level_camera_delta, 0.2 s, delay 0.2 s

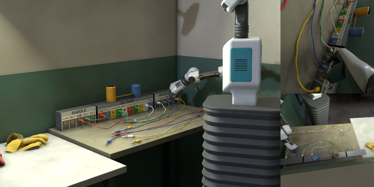R 220 545 2555, -13 73 67, -92 17 -36, 12, tips 15 28 125, 15 66 126, 6 44 73, -10 41 66, -22 40 59. Base. Camera 1442, 0 20 98, 100 1 0

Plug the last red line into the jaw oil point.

R517494484499534504500t500500500i500500500m500500501r500500500l501499501 B500500500
